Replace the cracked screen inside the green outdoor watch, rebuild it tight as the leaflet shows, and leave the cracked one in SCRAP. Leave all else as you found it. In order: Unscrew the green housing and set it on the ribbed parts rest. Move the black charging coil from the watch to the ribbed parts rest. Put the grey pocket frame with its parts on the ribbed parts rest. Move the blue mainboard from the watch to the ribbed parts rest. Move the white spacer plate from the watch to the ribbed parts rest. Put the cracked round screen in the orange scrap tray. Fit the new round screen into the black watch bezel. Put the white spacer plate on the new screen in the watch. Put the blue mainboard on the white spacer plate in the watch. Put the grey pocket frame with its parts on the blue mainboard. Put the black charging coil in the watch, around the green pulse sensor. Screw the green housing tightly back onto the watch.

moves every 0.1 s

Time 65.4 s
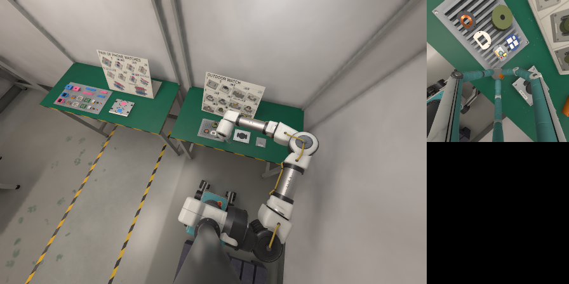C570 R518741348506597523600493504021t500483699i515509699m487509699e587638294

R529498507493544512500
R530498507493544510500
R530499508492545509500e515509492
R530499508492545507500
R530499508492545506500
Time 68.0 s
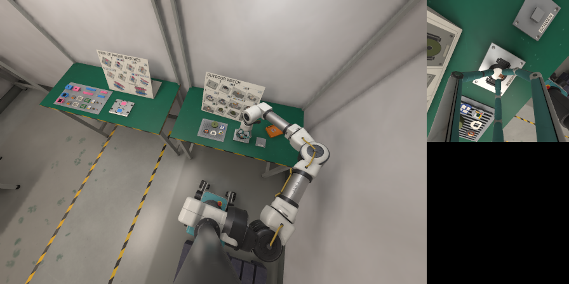C570 R551747355500600500473500404021t500483699i515509699m487509699e601647286

Rt500499500i500500499m499500499
Rt500495501i505502501m494503501
Rt500494501i506503501m493503501
Rt500493501m492504501
Ri505503501m494503501
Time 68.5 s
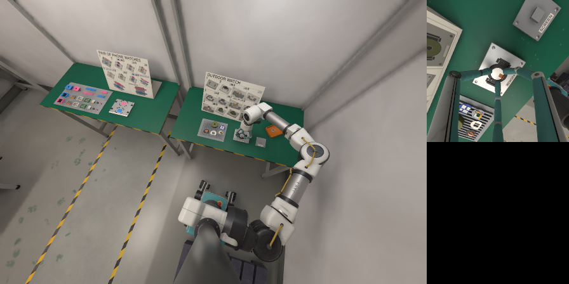C570 R551747355500600500473500404032t500477699i518510699m481511699e601647286

Rt500497501i504503501m495502501
Rt500501500i504503501m499500500
Ri505503502m502499500
Ri502501501m502499499
Rt500505499i495497499m507496498
Rt500501500i502501501m501500500
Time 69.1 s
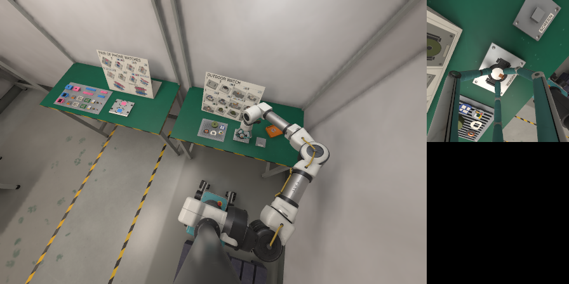C570 R551747355500600500473500404029t500477699i518510699m482510698e601647286

hold
hold
R499494499
R498489499t500497500i506504501m495503501
R495483499t500496500i507504500m495503500
R490481500i503502500m497502500
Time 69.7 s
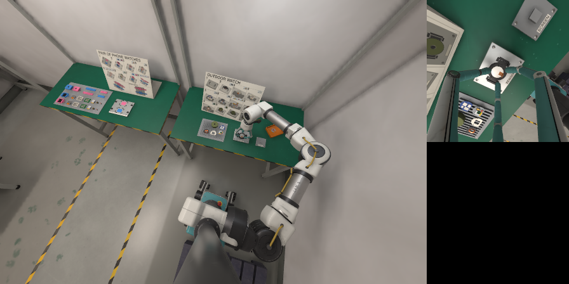C570 R551744355500600500472500404041t500474699i524514700m477513700e601645286

R478484502
R465488504i498499500
R450493505i499499500
R441495506
R435498506
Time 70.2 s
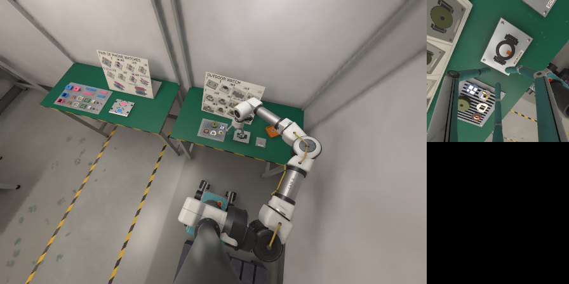C570 R534740357500600500473500404041t500473699i523513700m477514699e592644291

R433498506
R433499506
R434499506e451503521
R437501506
R442504505
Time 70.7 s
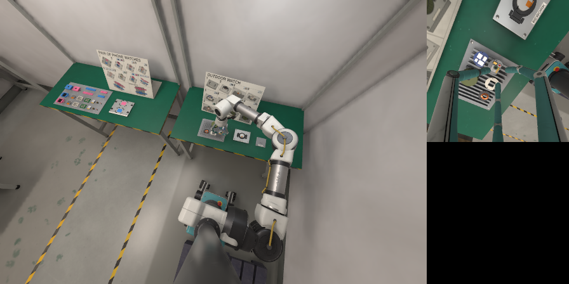C570 R508740360500600500473500404041t500473699i523513700m477514699e573645301

R454508504
R468512502
R483513501
R493513500
R497508500
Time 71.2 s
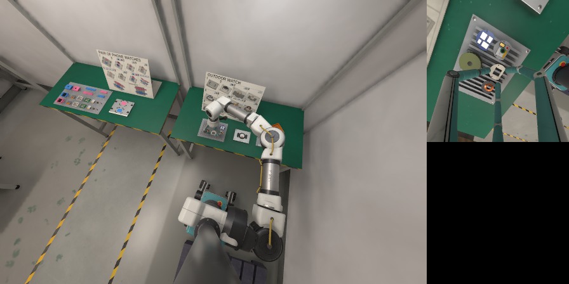C570 R498745361500600500472500404041t500473699i523513700m477514699e563649304

hold
hold
hold
R500503499
R500506500
R500508500
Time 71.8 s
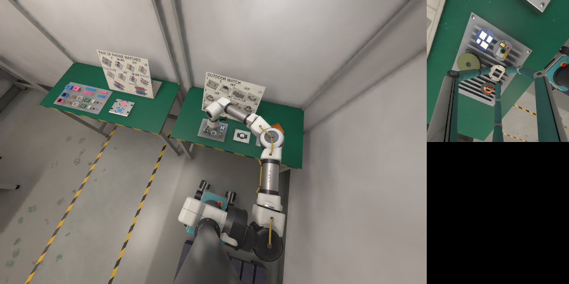C570 R498747361500600500473500404041t500473699i523513700m477514699e562650304

R499507501
R499505500
hold
hold
Rt500502500i497499500m501498500
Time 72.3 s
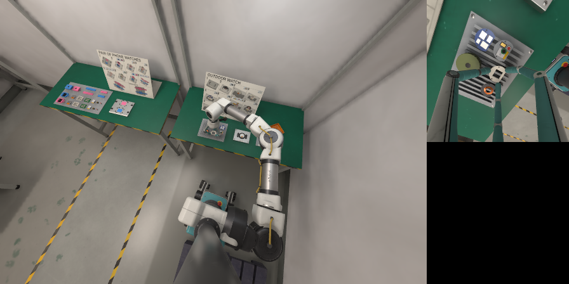C570 R498749362500600500473500404040t500474699i523513700m477514699e562651305

Rt500504500i495498500m503497500
Ri495498500
Rt500504501i499500500m503498501
Rt500500501i499499499m499500500
Rt500503499i493496498m505498499
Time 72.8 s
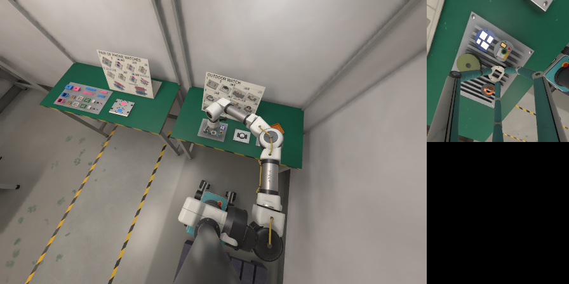C570 R498748362500600500473500404034t500477700i521512700m480511699e562651305

Rt500505498i490494497m508496498
R499502499m508496498
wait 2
R498501499
R498500499
R498499499
R499497499
R499495499
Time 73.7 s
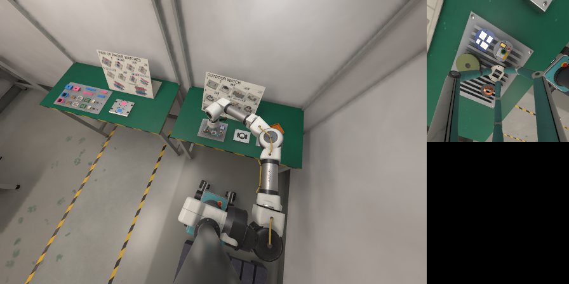C570 R498748361500600500473500404032t500477699i520511699m481511699e562651304

R499492499
R499491499
R499491499t500504499i492496498m506497498
Rt500503499i494497498m504498498
hold
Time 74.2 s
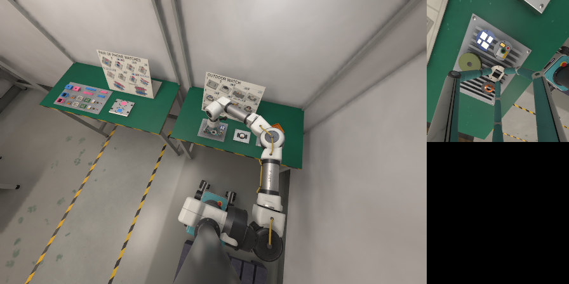C570 R498746361500600500472500404032t500477699i519511699m480511699e563649304

Rm504498499
hold
R499499499
hold
R500496499500499500500
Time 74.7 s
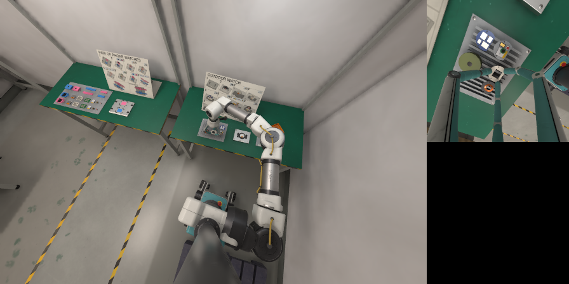C570 R498745361500600500473500404032t500477699i519511699m480511699e563649304

R501491499i494496498m505497498
R510485498500498500500t500504499
R523482497
R539483495500498500500
R552488494
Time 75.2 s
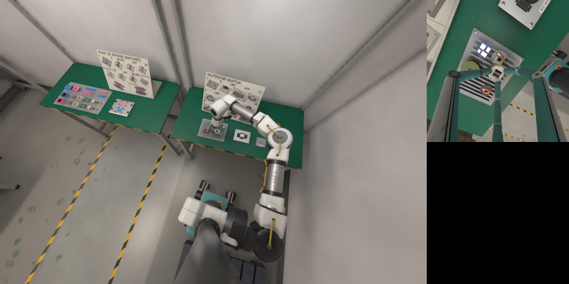C570 R507740360500600500475500403032t500477699i519511699m480511699e569646302

R561493492500498500500
R565497492
R566498492
R566499492499498499500e543497477
R563500492
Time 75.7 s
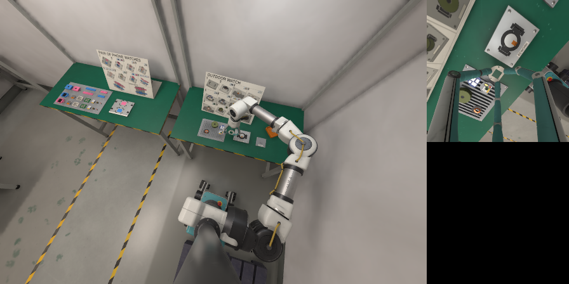C570 R533739357500600500477500403032t500477699i519511699m480511699e589644293

R560501492499498499500
R551502493
R539504495500498500500
R525507497
R512510498
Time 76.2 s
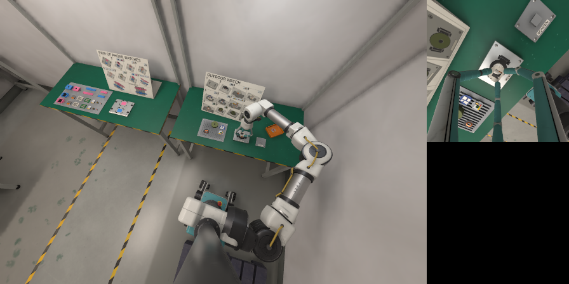C570 R551741355499600500479500402032t500477699i519511699m480511699e601644285

R504509499500500499500
hold
hold
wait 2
R498500500
R498501500500499500500
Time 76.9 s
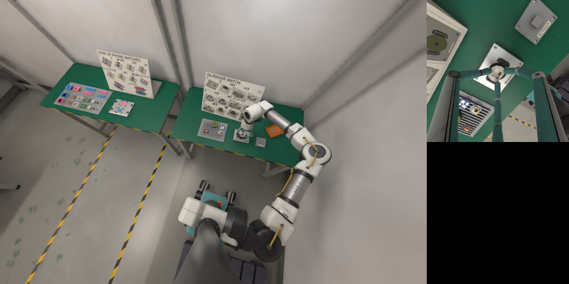C570 R551743355500600500479500402032t500477699i519511699m480511699e601645285

hold
R499502499
R499502499
R499504499
R499506499
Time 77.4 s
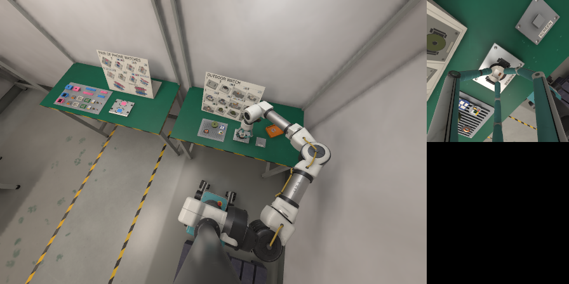C570 R552745355500600500480500402032t500477699i519511699m480511699e601646285

R499507499m506498499
R498506499t500502500i497498499m503499500
Rt500497500i502501500m498502500
Rt500494501i505503501m495503501
Rt500494501i506503501m494504501
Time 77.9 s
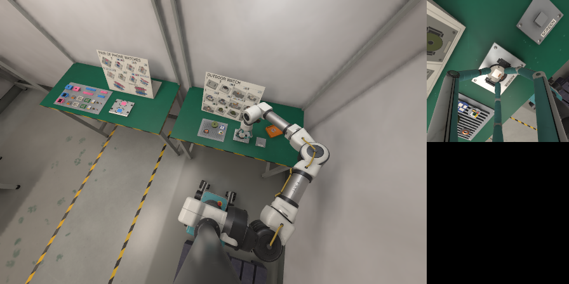C570 R551747355500600500480500402039t500473699i522513699m477513699e601647286

Rt500495501m496502501
Rt500499500i502501500m499501500
hold
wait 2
R499492500
R498486500t500502500i498499500m502499500
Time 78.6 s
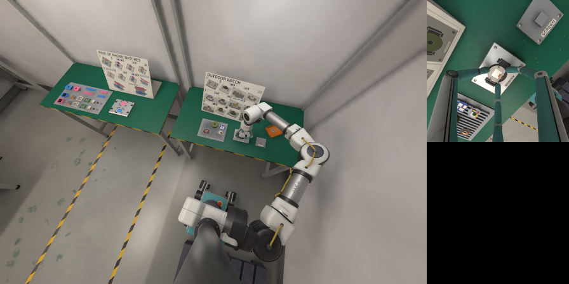C570 R551746355500600500480500402045t500471700i525514700m475514700e601647286

R493482503501502500500t500505499i494496499m506497499
R485483506500503500500t500502500i498499500m502499500
R470486513500505500500
R456490520500505500500
R445494525500506500500
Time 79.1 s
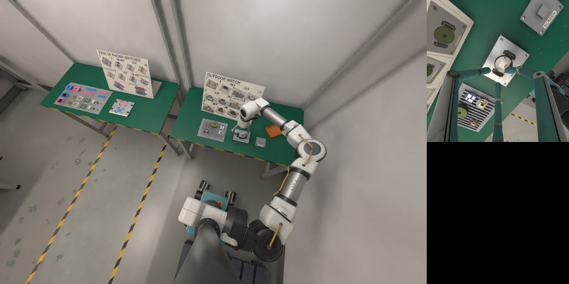C570 R544740359500600500476500403039t500474700i522513700m478513700e595645290

R438497528500506500500m499500500e446506531
R437500529500506500500e441507530
R439503527501506499500e441510526
R450507522501506500500e450513520
R463511516501505500500
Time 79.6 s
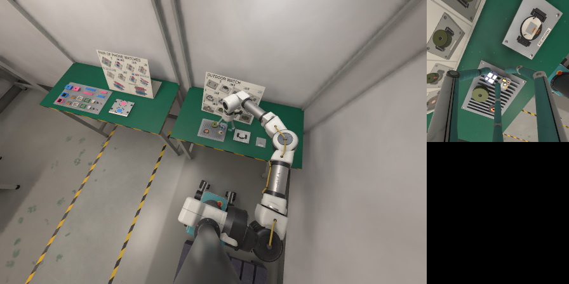C570 R520741370500600499468499405040t500473700i523513700m477513700e572648301

R479513509501504500500
R490514503
R497509500
hold
hold
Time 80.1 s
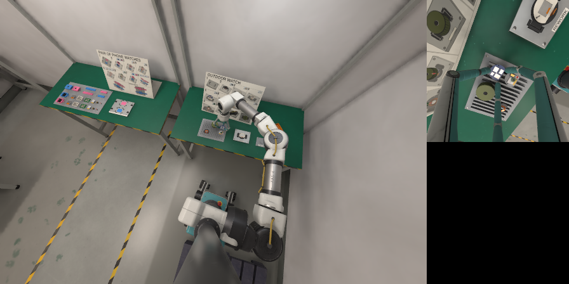C570 R515746373500600500464500407040t500473700i523513700m477513700e567651303

hold
R499503500
R500506500
R500508500
R500508500
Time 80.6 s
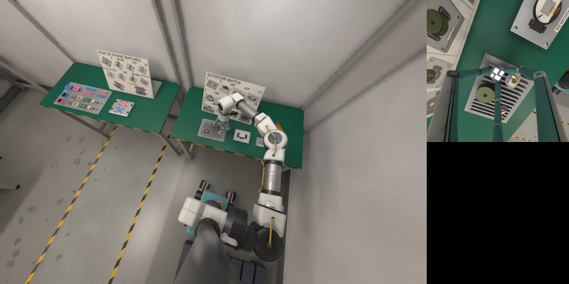C570 R515748373500600500464500407040t500473700i523513700m477513700e567652303

hold
hold
hold
Rt500503500i497498500m502499500
Rt500505500i495497500m504498500
hold
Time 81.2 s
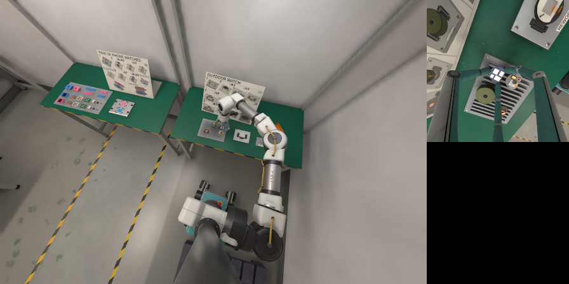C570 R515748373500600501464500407037t500476699i522512700m478513699e567653303

R499502499t500504500i499500499m503498500
Rt500501500i497499499m501499500
Rt500504498i491496497m506496498
Rt500506498i489494497m508495498
hold
hold
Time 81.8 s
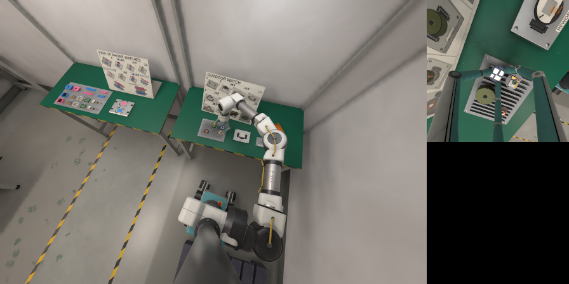C570 R515749373500600500464500407031t500479699i521510699m481512699e567653304

R498501499
R498500499
R498499499
R498497499
R498495499
R498492499
R498491499
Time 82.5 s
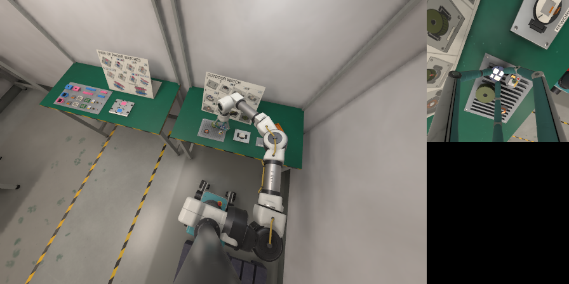C570 R515747373500600500464500407031t500479699i520510699m480511699e567652303

R499491499t500503499i493497498m505497498
hold
R499496499
Rt500503500
hold
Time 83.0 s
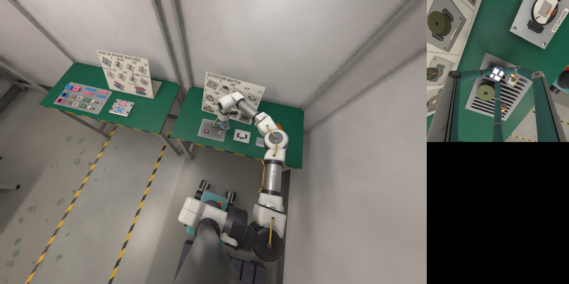C570 R515746373500600500464500407031t500479699i519510699m480511699e567651303

hold
R501493498500499500500
R504488497500498500500
R514483493500497500500
R525482487500497500500
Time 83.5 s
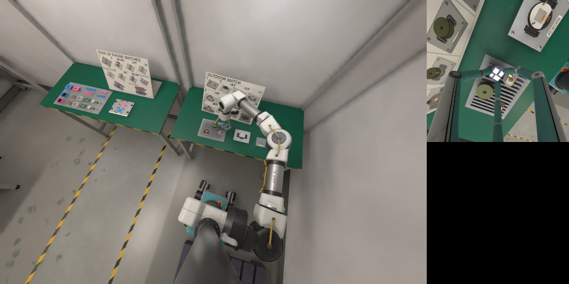C570 R518742372500600500466500406031t500478699i519511699m480511699e570649302

R539485481500497500500
R549490476500497500500
R555494473500497500500
R556498472499497500500
R553499473499497500500
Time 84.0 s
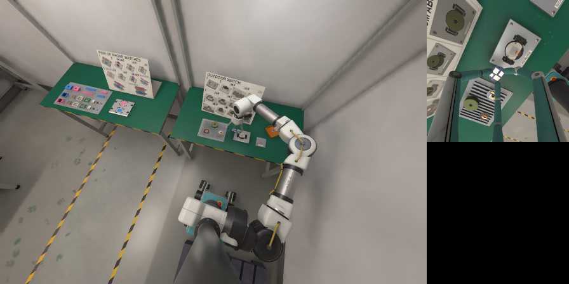C570 R538739362500600501471500404031t500478699i519511699m480511699e589644293

R548501476499497500500
R538504481
R526506486500498500500
R514508492499498499500
R506509496
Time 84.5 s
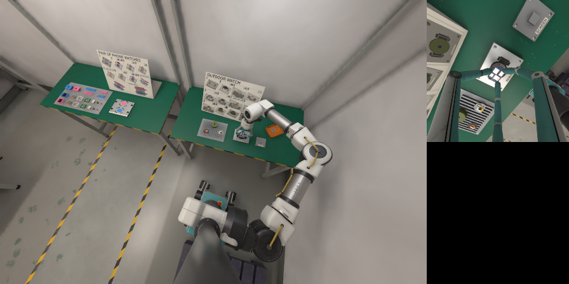C570 R551741356500600500474500403031t500478699i519511699m480511699e601644285

R501507499
hold
hold
R499499499501500500500
hold
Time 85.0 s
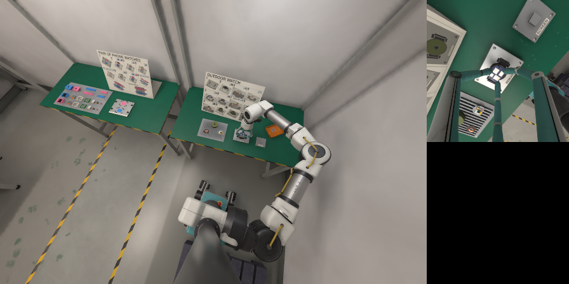C570 R552743355500600500474500403031t500478699i519511699m480511699e601645285

hold
hold
R498499499500495500500
R498500499500490500500
R499501499500490500500
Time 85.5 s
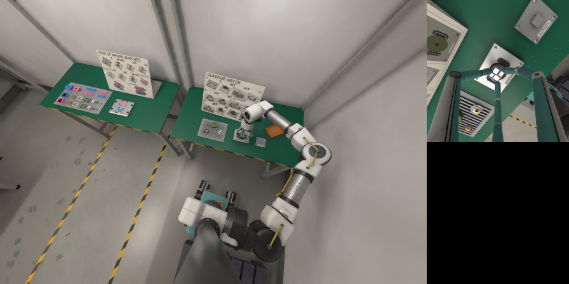C570 R551743355500600500480500402031t500478699i519511699m480511699e601646285

R499501499
R499502499
R499503499
R499505499
R499506500
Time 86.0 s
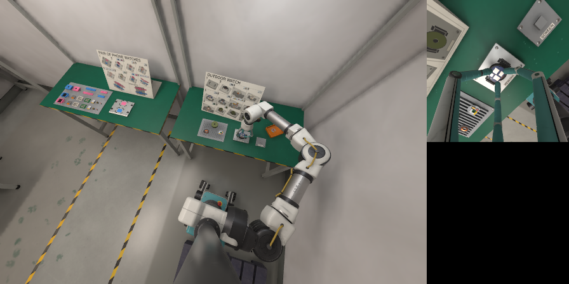C570 R552745355500600500484500401031t500478699i519511699m480511699e601647285

R499505500t500501499i497499499m503499499
Rt500496500i502502500m498501500
Rt500493500i506504500m495503500
Ri507504501m495503501
hold
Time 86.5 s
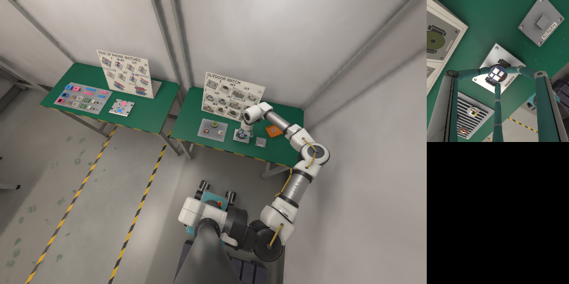C570 R552746355500600500484500401044t500472699i524514700m476514699e601647285

Ri502501500
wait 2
R499493499
R497487499t500502500i498499500m502499500e499492500
R491483500500501500500t500503499i495497499m505497498
R482483502500502500500t500501500i499499500m502499500
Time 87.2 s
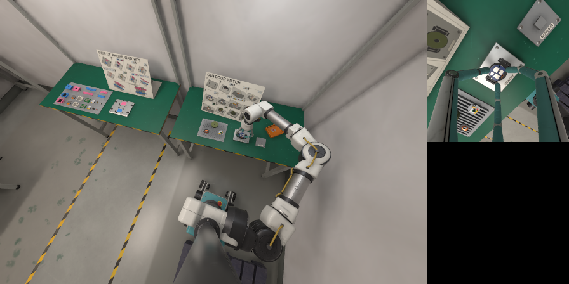C570 R551743355500600500483500401041t500473699i524514699m477513699e601645285

R466487505500504500500t500502500i497498500m504498500
R452491508500504500500t500506499i493496498m507496498
R439495509500505500500t500500501i500501500m499501500
R433498510500504500500t500498501
R432500510500505500500i505503502
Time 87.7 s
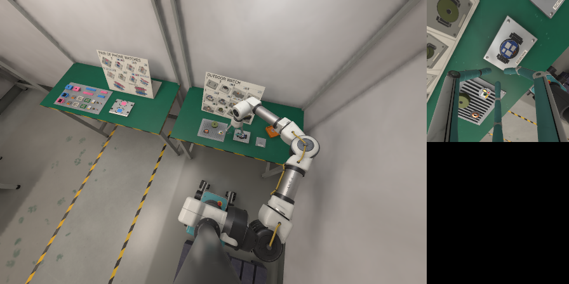C570 R532740359500600500478500402036t500475700i521513699m479512699e589644294

R435502509500504500500
R448506507500504500500
R462510505501504500500
R479512502
R490512501
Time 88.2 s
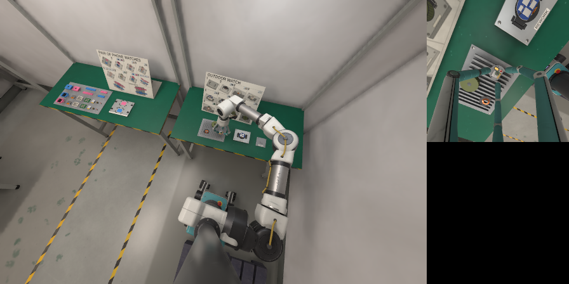C570 R513743362500600500472500404040t500474700i523514700m477513699e574647301

R496508499
R499504499500500500500
R499501499
hold
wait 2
R499503500
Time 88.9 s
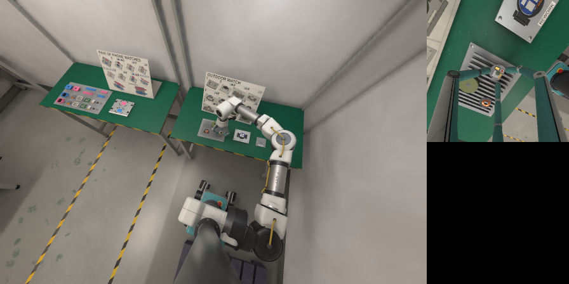C570 R512745362500600500472500404040t500474700i523514700m477513699e574649301

R500506500
R500508500
R500507500
R499505500
hold
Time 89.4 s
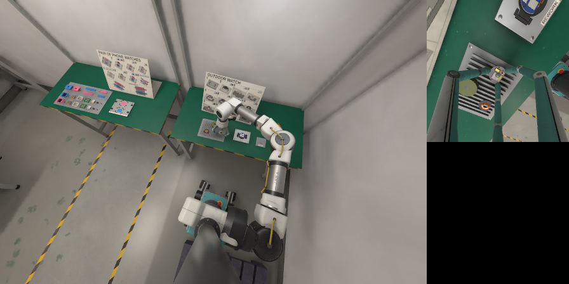C570 R512748362500600500472500404040t500474700i523514700m477513699e573650301

hold
R499500499t500503500m502499501
Rt500505500m503498501
Rt500501500
Rt500502500i499499500m501499500
Rt500506498i493496498m507496498
Rt500509498i490494497m509494497
